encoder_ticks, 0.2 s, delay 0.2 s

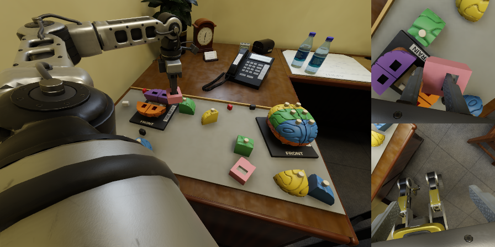R joints 136 48 -98 120 -50 98 -107, 299 -165 1103, 0 0 -100, 0 -100 0, 110. L joints 75 91 -75 96 -90 90 -18, 352 515 901, 0 0 -100, -38 -92 0, 32. Torso joints 356. Base. Head 54 45. Camera 88 66 1231, 41 58 -71, 81 -58 0
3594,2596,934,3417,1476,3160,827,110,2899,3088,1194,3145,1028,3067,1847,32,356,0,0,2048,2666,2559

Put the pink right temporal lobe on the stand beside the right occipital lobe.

3595,2596,934,3417,1476,3160,827,110,2869,3171,1186,3084,1051,3034,2051,1,356,0,0,2048,2666,2559
